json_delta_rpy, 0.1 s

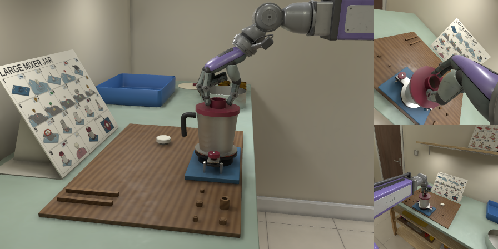R 662 10 187, 1 1 -100, 100 7 1, 40, tips 15 17 122, 24 72 123, 6 72 123, -8 29 65, -17 31 56. Base. Camera 707 933 406, 3 -95 -30, -100 -4 2

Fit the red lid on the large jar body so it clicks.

{"arm": {"grip": 0.57, "index": {"index_x": 0.2, "index_y": 1.7, "index_z": 0.0}, "ring": {"ring_x": -0.7, "ring_y": -1.2, "ring_z": 3.0}, "little": {"little_x": 0.0, "little_y": 0.0, "little_z": 6.0}}}
